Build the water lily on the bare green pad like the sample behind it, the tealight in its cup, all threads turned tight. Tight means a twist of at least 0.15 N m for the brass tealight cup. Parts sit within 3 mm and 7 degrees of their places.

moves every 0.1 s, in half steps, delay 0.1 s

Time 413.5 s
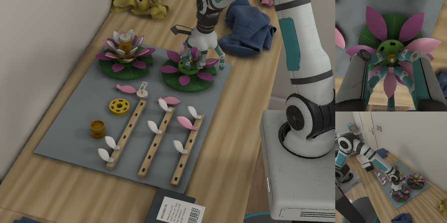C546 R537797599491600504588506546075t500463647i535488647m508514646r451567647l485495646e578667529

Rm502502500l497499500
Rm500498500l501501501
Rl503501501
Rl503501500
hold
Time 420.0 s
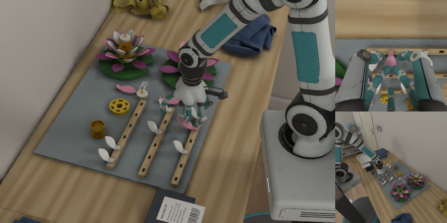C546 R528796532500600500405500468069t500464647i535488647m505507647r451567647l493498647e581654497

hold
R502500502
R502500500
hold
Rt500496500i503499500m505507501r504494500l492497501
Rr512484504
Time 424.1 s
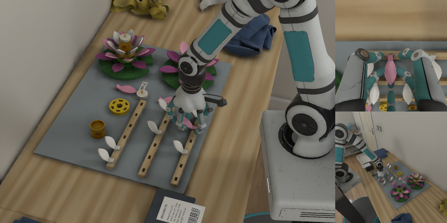C546 R528804532500600500405500468053t500460647i538487647m511516646r475535647l478493646e575656501

R500470502500502500500
R503446508500514500500
R503430516498530500500
R505436528498558500500
R506452540498584500500
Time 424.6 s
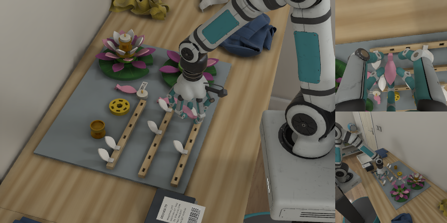C546 R528790535500600500400499492053t500460647i538487647m511516645r475535647l478493646e585653496

R505474550498598498500
R505492552498604496500
R505500552498608496500
R505498552500608498500
R505498552500606498500
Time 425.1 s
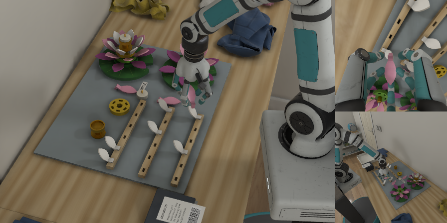C546 R529787548500600498431502572053t500460647i538487647m511516645r475535647l478493646e584653499

R505500552500606496500
R505500552500608496500
R507498550500608496500
R507498550500608496500
R507500550499608494500
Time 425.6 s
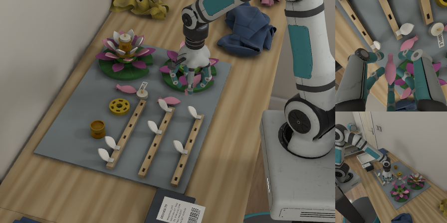C546 R530787562501600496525504597053t500460647i538487647m511516645r475535647l478493646e581656507

R505500552499608494500
R505498552501606494500
R507498550501606494500
R507498550501608494500
R507498550499608492500
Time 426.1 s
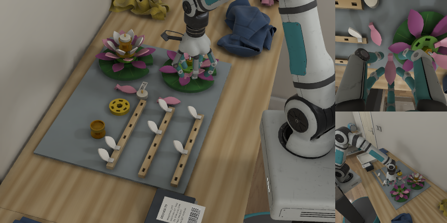C546 R532787576502600494596500529053t500460647i538487647m511516645r475535647l478493646e578660515

R505500550499606492500
R504504546501596494500
R503508538501582494500
R504512524502554496500
R503512512502528498500
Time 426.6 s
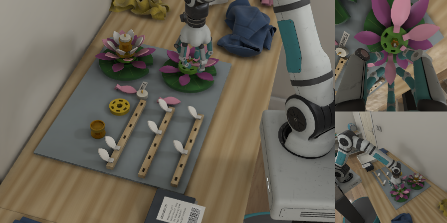C546 R533789589502600492581493442053t500460647i538487647m511516645r475535647l478493646e576666525

R500506502502512498500
hold
R502498498
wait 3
R502498496
hold
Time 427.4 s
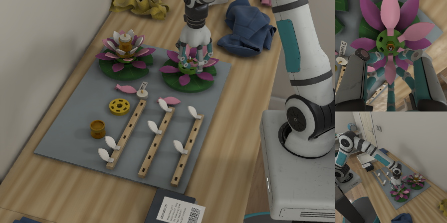C546 R533790589503600492578493438053t500460647i538487647m511516645r475535647l478493646e576666526

hold
hold
R502502500494498501500
R504508502490496501500
R504510500
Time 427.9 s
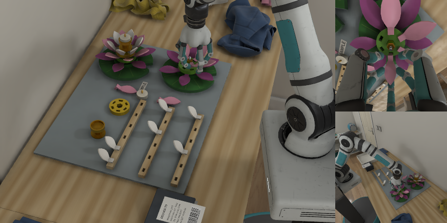C546 R533791589503599489579491439053t500460647i538487647m511516645r475535647l478493646e575667527

R504508496
R503506494
R502504496
hold
hold
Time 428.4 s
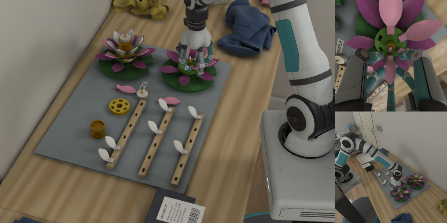C546 R533793588503599488579490440053t500460647i538487647m511516645r475535647l478493646e575668528

hold
R502504498
R502508498
R502508500
R502506500
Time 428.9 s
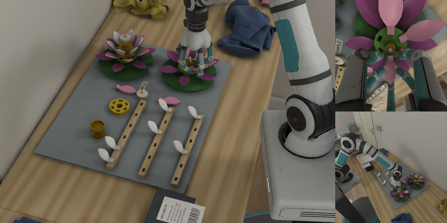C546 R533794588503599488579490440053t500460647i538487647m511516645r475535647l478493646e574668528

R500504498
R500502498
hold
hold
Rm505507500r497505500l495498500
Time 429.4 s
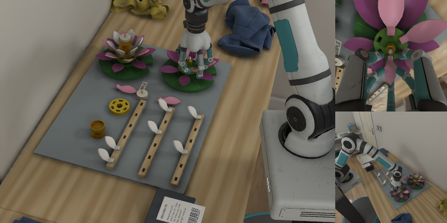C546 R533795588503599488579490440053t500460647i538487647m511516645r475535647l478493646e574669529

Rm505507499l492497500
Rl492497499
Rm505506500l494498500
Rm502502502l500500501
Rl502501501
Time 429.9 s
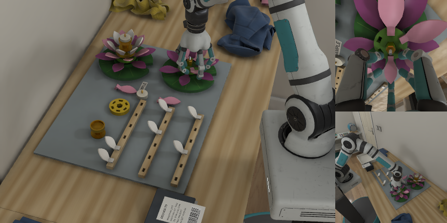C546 R533795589503599488579491440063t500460647i538487647m517524645r472540647l470490646e574669529

hold
Rl502501500
Rm500499500
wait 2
R502488500
R500474500
R498458500500496502500
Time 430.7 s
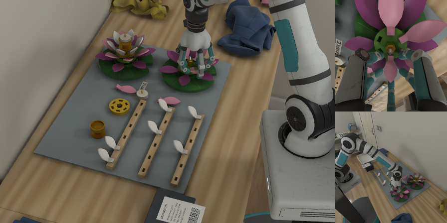C546 R533794589503599488579490440063t500460647i538487647m517523646r472540647l473491647e574669529

R489452495500492504500
R465462485505480512500
R437482472508464519500
R412494460514446525500
R395498451519436530500
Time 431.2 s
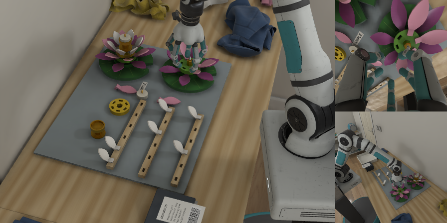C546 R520786584492599494593505464063t500460647i538487647m517523646r472540647l473491647e575664521

R389498448523432532500
R389504448527434532500
R393520450531438529500
R401534455530442525500
R429536466524458518500
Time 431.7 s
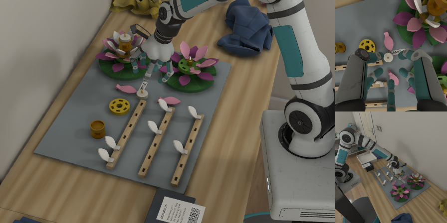C546 R489789571466594506591531527063t500460647i538487647m517523646r472540647l473491647e568664515

R458528482517476510500
R481514492509488505500
hold
hold
hold
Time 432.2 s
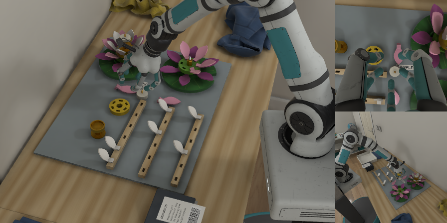C546 R483793568461592509586532540063t500460647i538487647m517523646r472540647l473491647e564666515

Rt500504500i497501500m495493500r488515500l508503500
hold
Rr488516500
Rr492511499
Rr494509500
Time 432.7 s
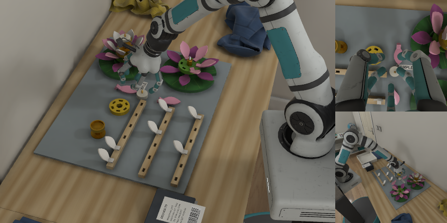C546 R483793568461592509586532540069t500463646i536488647m512517646r459557647l480494647e564666515

Rr495507500
Rr496506500
Rr496506499
hold
Rr498503500
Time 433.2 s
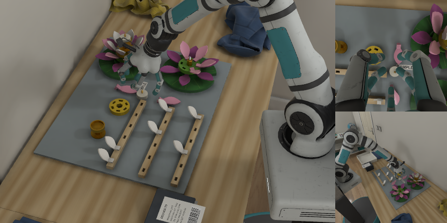C546 R483793568461592509586532540076t500464646i535488647m512516646r452566647l481494647e564666515

hold
hold
R502508500500500502500
R502518500500502504500
R504524500
R504522500
